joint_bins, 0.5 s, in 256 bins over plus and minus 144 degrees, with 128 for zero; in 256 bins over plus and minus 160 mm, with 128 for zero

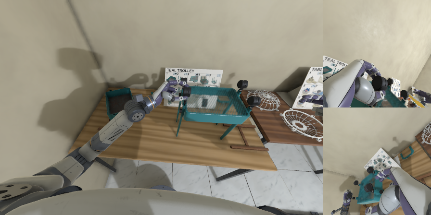R joints -16 70 37 72 142 -87 29, 425 -524 401, 0 100 0, 94 0 -34, 79, tips 15 0 124, 24 93 125, 6 94 126, -10 40 66, -22 39 60. L joints 25 26 -39 121 46 -21 64, 481 -63 377, -1 -100 -9, -92 4 -39, 33, tips 15 -23 124, 24 -72 125, 6 -70 125, -10 -43 56, -22 -42 51. Torso joints 691. Base. Head 5 49. Camera 128 6 679, 65 5 -76, 8 -100 0

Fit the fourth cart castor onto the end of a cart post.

128 128 128 128 128 128 128 210 128 128 128 128 128 128 128 128 128 128 128 128 128 128 128 128 129 127 127 129 132 126 49 128 128 128 128 128 128 128 128 128 128 128 128 128 128 128 128 128 128 128 128 128
